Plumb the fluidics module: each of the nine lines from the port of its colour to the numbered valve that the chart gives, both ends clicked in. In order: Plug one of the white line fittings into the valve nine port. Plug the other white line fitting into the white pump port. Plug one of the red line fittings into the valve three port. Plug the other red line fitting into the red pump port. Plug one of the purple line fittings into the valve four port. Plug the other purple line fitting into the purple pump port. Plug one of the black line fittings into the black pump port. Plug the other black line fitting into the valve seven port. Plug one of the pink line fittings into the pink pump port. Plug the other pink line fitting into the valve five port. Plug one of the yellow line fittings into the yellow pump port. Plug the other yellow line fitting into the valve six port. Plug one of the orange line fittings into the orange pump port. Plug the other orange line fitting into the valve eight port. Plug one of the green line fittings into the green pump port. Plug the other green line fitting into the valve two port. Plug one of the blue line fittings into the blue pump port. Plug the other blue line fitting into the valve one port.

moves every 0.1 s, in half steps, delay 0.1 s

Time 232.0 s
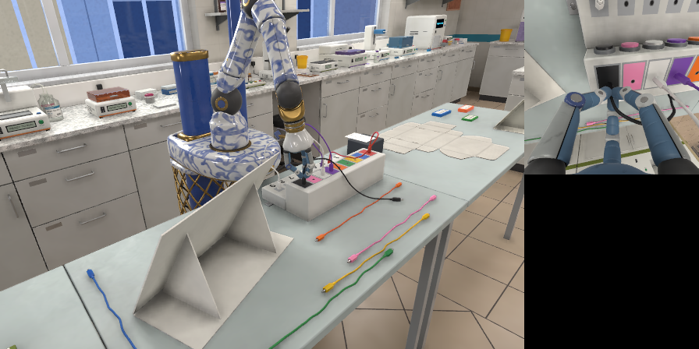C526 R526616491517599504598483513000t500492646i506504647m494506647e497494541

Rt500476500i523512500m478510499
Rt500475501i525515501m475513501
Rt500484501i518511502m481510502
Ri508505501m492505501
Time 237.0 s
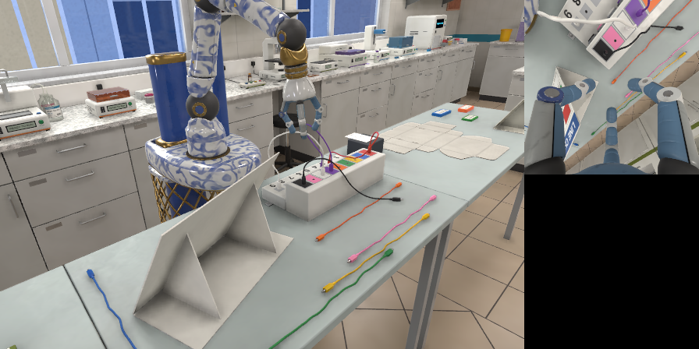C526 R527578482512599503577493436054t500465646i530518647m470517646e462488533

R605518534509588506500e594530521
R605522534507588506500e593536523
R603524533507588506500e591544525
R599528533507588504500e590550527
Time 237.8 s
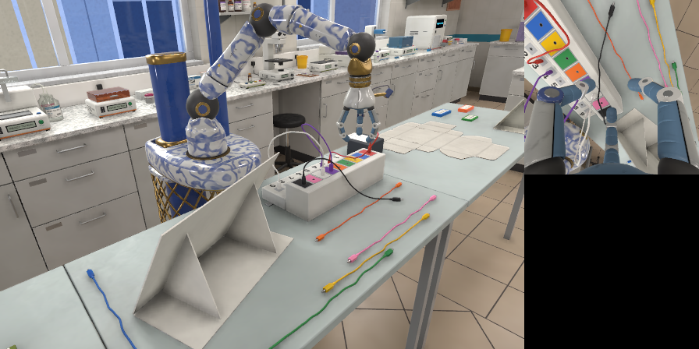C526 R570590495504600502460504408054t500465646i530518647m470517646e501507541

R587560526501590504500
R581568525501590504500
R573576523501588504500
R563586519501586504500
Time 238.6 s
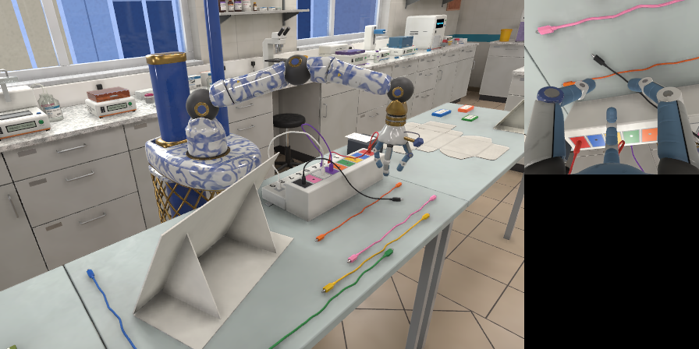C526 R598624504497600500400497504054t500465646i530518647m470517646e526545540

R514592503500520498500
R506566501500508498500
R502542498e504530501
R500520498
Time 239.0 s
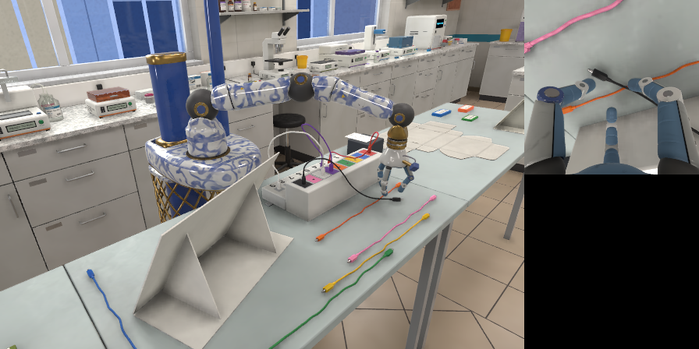C526 R600641505497600501402497518054t500465646i530518647m470517646e530558537

hold
hold
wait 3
Rt500488500i493496502m507496502
hold
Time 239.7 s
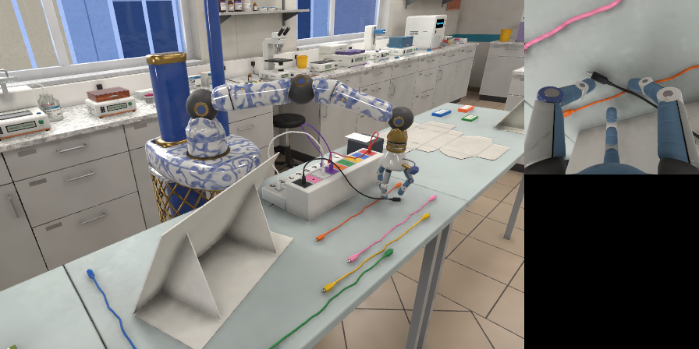C526 R600643505498600501402498518054t500465646i530518647m470517646e530560537

R500500500t500491500i492495501m507496502
Ri489494499m510494499
Ri489493498m511494498
hold
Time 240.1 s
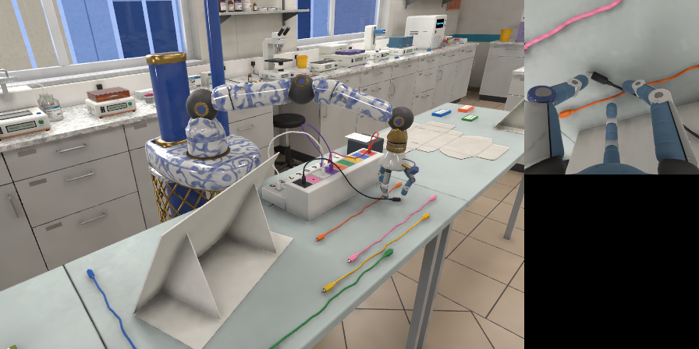C526 R600643505498600501402498518049t500454646i522513649m478513648e530561537

hold
hold
hold
R497502495498502500500
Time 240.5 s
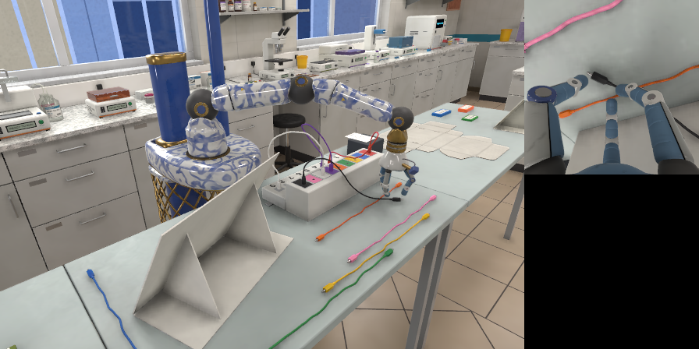C526 R600643505498600501402498518036t500454647i514508647m486508647e530561537

R496508491
R497512493498502500500
R498514498
R500514500
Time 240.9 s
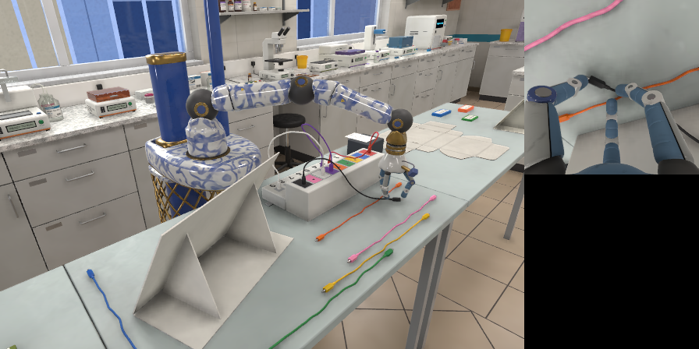C526 R600645503498600500402498519036t500453647i514508647m486508647e530561537

R500514500
R500512500
R498508500
hold
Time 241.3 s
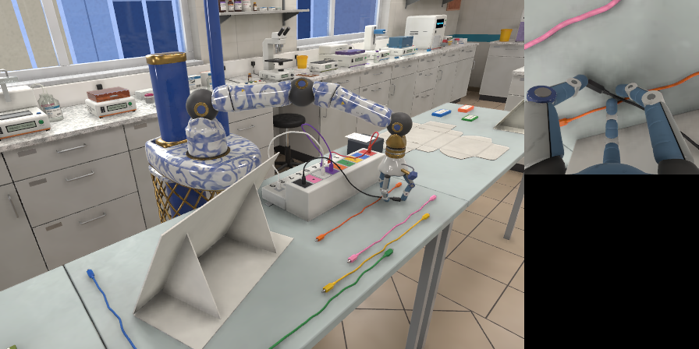C526 R600647503498600499402498519036t500453646i514507647m486508647e530562537

hold
Rt500502501
Rt500503501
Rt500504501
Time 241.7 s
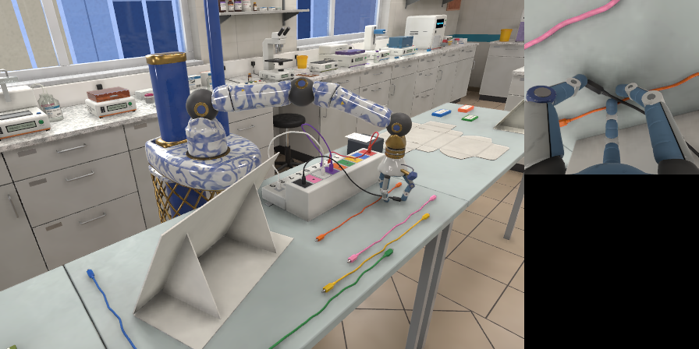C526 R600647503498600499402499519037t500452647i514507647m486508647e530562538

Rt500505500i493496500m507496500
Rt500503499
R500500500t500500498
R500500500t500497498
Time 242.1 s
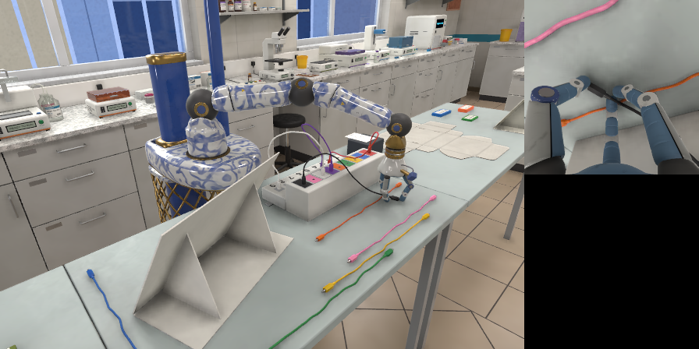C526 R600648503498600499402498519026t500456647i508505647m491505647e530562537

Rt500497500
hold
hold
hold
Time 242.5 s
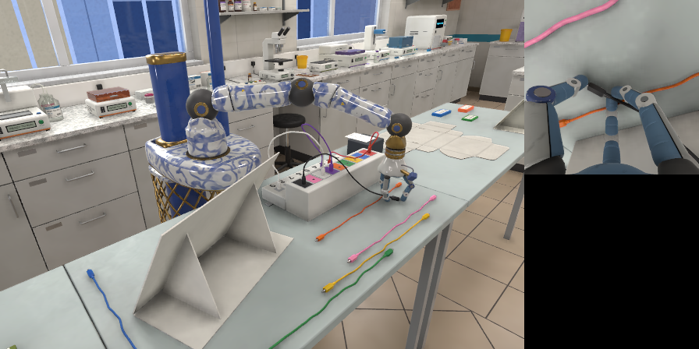C526 R600648503498600499402498519027t500453646i507504647m492504647e530563537

hold
hold
R500498502498500481500
R498496502494500460500
R491488504490500449500
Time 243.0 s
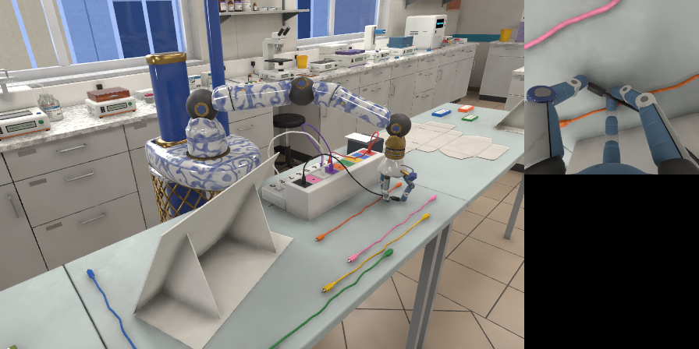C526 R600648503503600499402503519027t500453646i507504647m492504647e530560540

R489484502489500445500
R490482500490500449500
R490482498490500459500e470420469
R493486496491500474500e477446463
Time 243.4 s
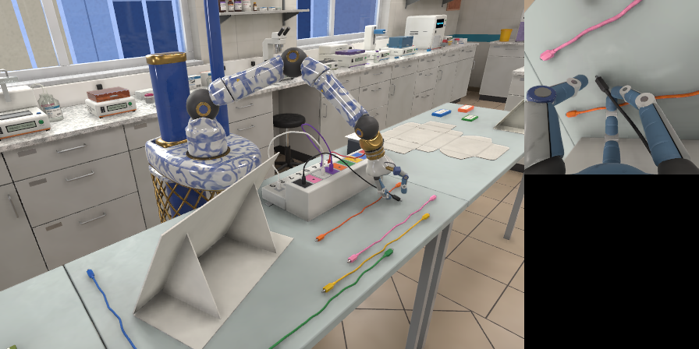C526 R600645504540592493410540517026t500453646i507504647m493504647e523538548

R495492497496502489500e488474477
Re495492493
hold
R500500500500498500500
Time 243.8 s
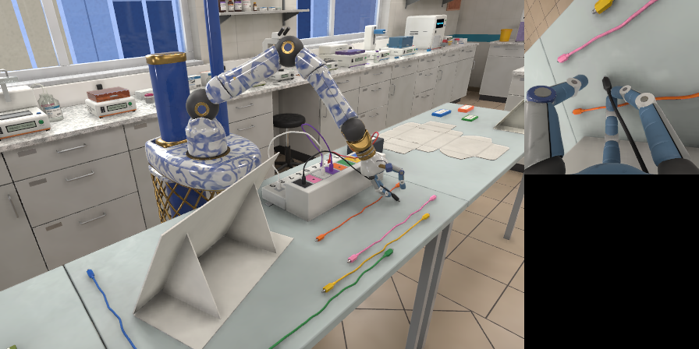C526 R599643503550586489416551517026t500453646i507504647m493504647e520530543

hold
hold
hold
Rt500508501
Rt500504503
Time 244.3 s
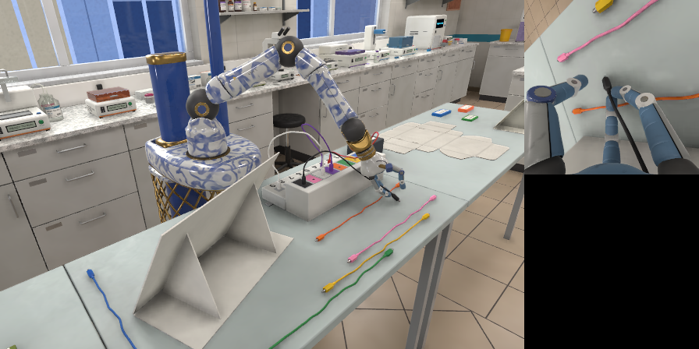C526 R599643503550586490415551516026t500453646i507504647m493504647e520531542

Rt500504503
Rt500505503
Rt500508501
Rt500509500
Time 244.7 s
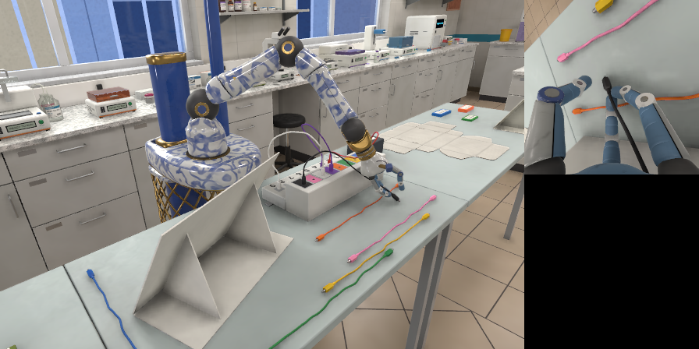C526 R599643503550586490415551516022t500459650i507504647m493504647e520531542

Rt500511500
Rt500510499
Rt500511499
Rt500511498
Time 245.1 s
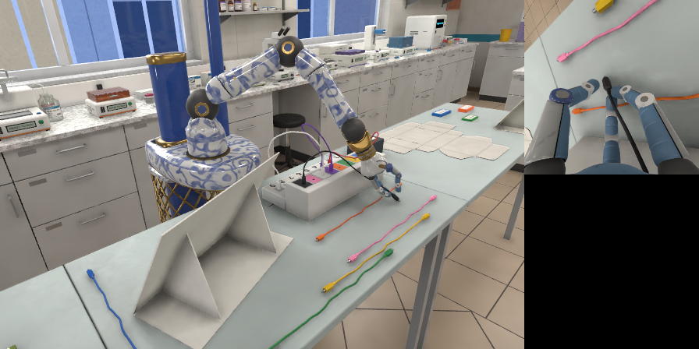C526 R599643503550586490415551516014t500472650i507504647m493504647e520531542

Rt500511498
Rt500509498
hold
R500494500t500503499
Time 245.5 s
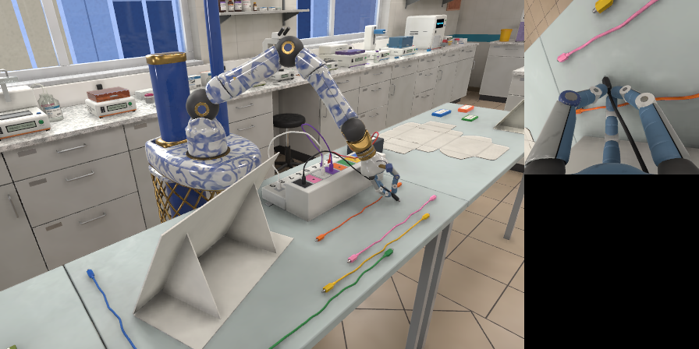C526 R599643503550586490415551516005t500485648i507504647m493504647e520531542

R500488500t500504499
R500478502498498502500t500505498i500500499
R500464502495496505500t500506498
R500444502492488509500t500505497m500498500
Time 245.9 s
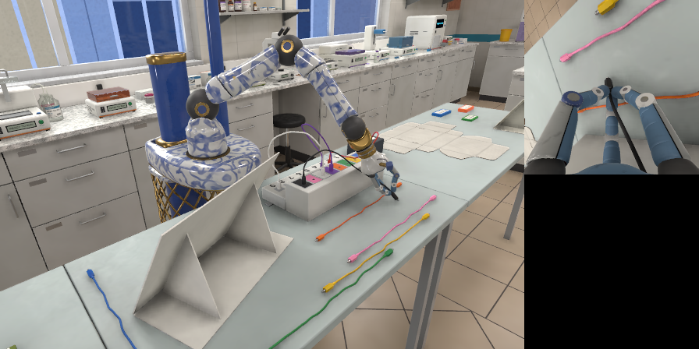C526 R599641504550586489415551515004t500488647i507504647m493505647e520529543

R498426502489480514500i499499499m500497499
R495408503485474523500t500503497m501495499
R491396506482468529500
R482386507481462533500e481482535
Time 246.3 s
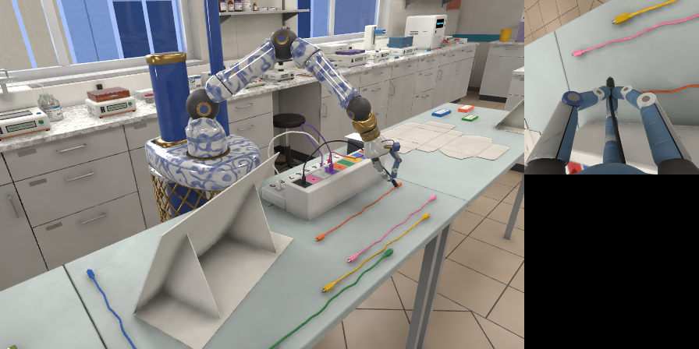C526 R598626504542590489409542500003t500489646i508505646m492505647e516525551

R476380507481458535500
R467382514483456535500
R456388516487456536500
R443392521488456536500
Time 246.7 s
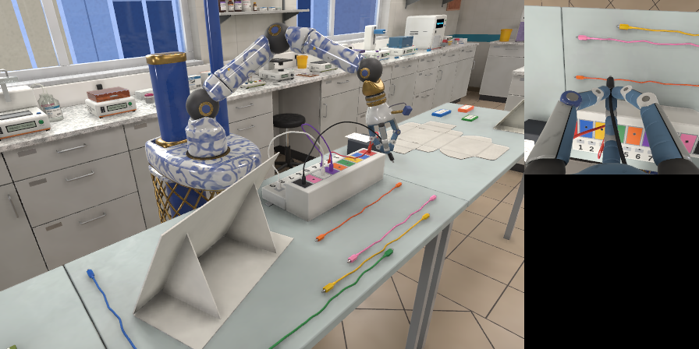C526 R593602506524596486407518469003t500489646i508505646m492504647e511520556

R432402525490456537500
R418414530493454535500
R407428534496452532500
R394446538499452524500
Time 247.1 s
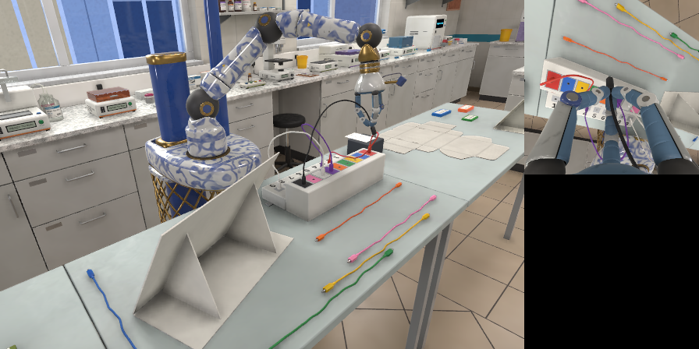C526 R579581511504599483420493440003t500489646i508505646m492504647e503511557

R386460540500452518500
R381478541501450515500e386434499
R379494543503450513500
R383516542503454513500
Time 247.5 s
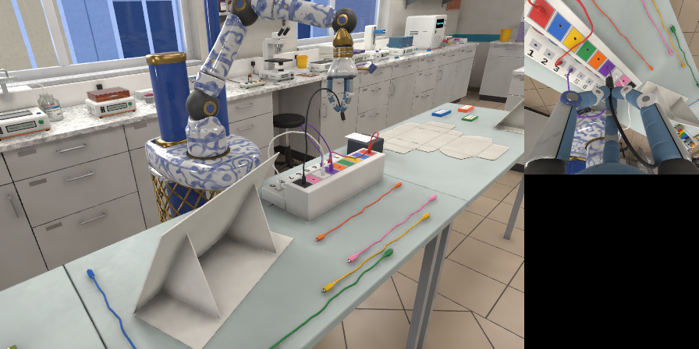C526 R556572519497598482446484417003t500489646i508505646m492504647e482497559

R390536537502462511500
R412552531501472506500
R434558525501480504500
R460552516501490504500
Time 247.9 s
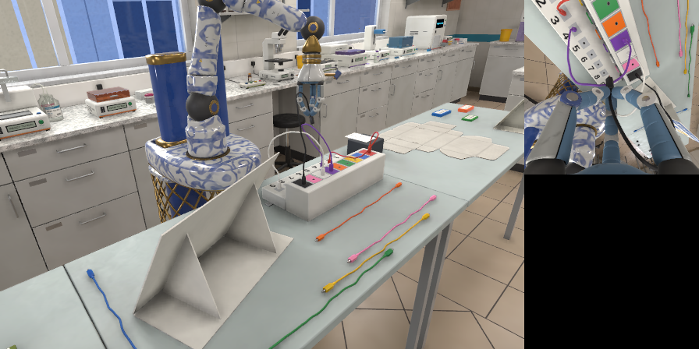C526 R534578527496598482472482406003t500489646i508505646m492504647e460488547

R480538508
R491520504
hold
hold
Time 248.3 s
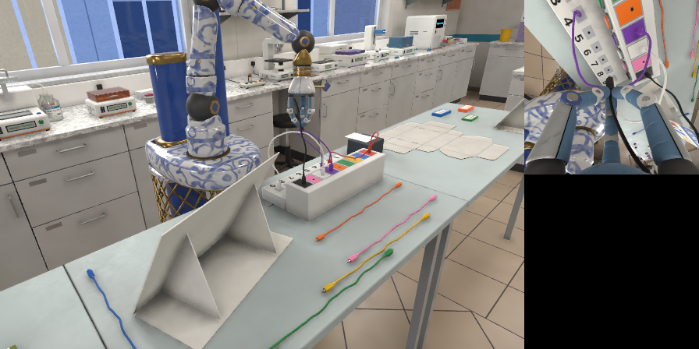C526 R528587529495598482477482404003t500489646i508505646m492504647e458487545

hold
R502516500502500502500
R502538498503500507500
R506564499504500511500
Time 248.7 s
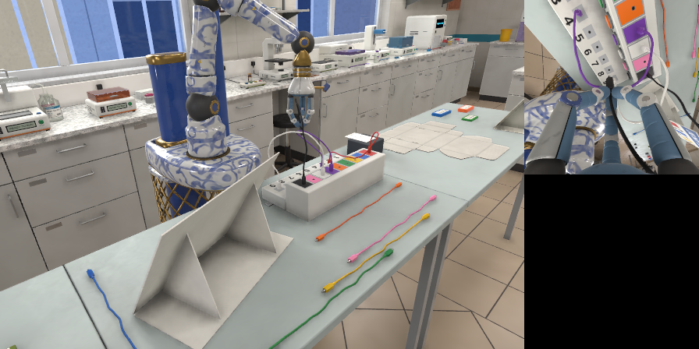C526 R528588529495598483477482404003t500489646i508504646m492504647e460488546

R507586497505500513500
R507598495507500514500
R503598495508500512500
R495590495506500509500
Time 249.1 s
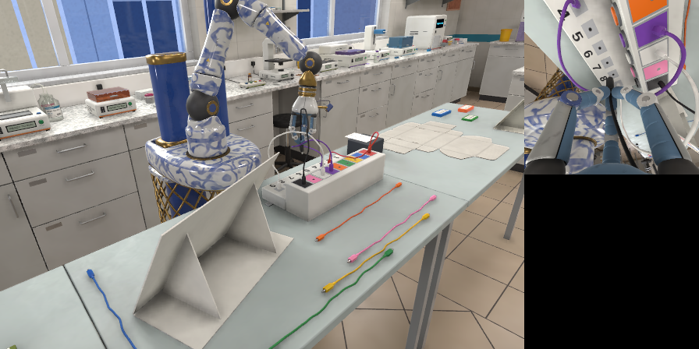C526 R528605529485598487478484404003t500489646i508504646m492504647e476494559

R489578494505500507500e560538516
R489554496
R491534496
hold
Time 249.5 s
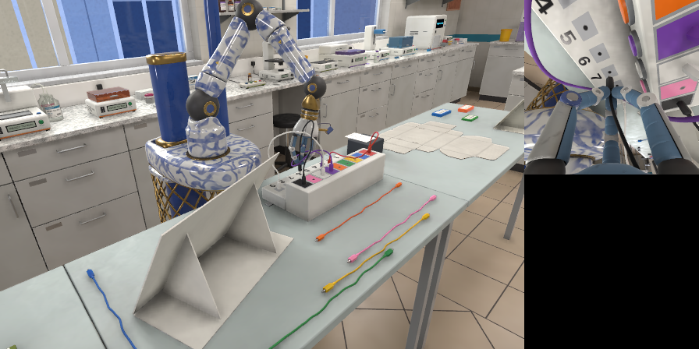C526 R527621527479597490479485403003t500489646i508504646m492504647e490503563

R498504500
hold
hold
R500502498500500502500
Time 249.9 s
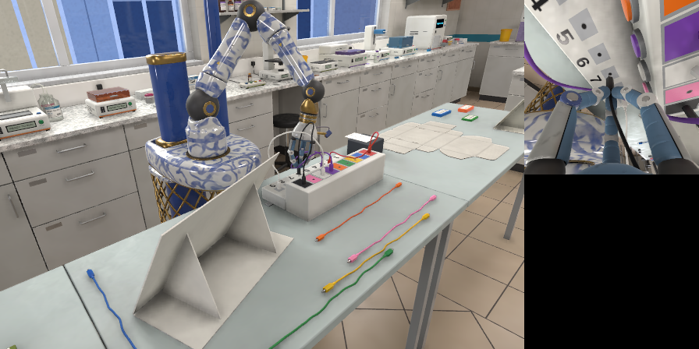C526 R526623527480597490479486403003t500489646i508504646m492504647e491503563

R500506498499500504500
R500510498
R496514499
R492514498
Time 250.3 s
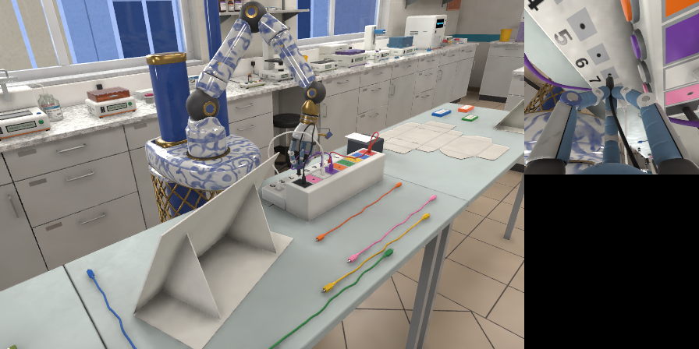C526 R526624527478597490479485403003t500489646i508504646m492504647e492504563

R493512496
R493510496
R492510498
R496508499498500491500
